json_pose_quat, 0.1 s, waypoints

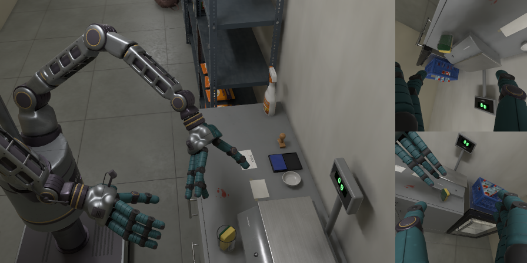R 588 -519 326, 91 -14 -39, 5 -90 43, 202, tips 0 -119 232, 37 116 235, 0 116 235, -37 116 235. L 869 -326 254, 40 -62 -68, 78 62 -10, 202, tips 0 120 232, 37 -164 207, 0 -117 234, -37 -164 207. Camera 709 -1276 1426, 5 72 -69, 99 -10 -4
{"right": {"position": [0.588, -0.519, 0.326], "rotation": [0.172, 0.823, 0.139, 0.524], "gripper": 0.202, "thumb": [0.000, -0.119, 0.232], "index": [0.037, 0.116, 0.235], "middle": [0.000, 0.116, 0.235], "ring": [-0.037, 0.116, 0.235]}, "left": {"position": [0.869, -0.326, 0.254], "rotation": [0.336, 0.381, 0.834, -0.216], "gripper": 0.202, "thumb": [0.000, 0.120, 0.232], "index": [0.037, -0.164, 0.207], "middle": [0.000, -0.117, 0.234], "ring": [-0.037, -0.164, 0.207]}}

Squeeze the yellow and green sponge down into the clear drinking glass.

{"done": true}
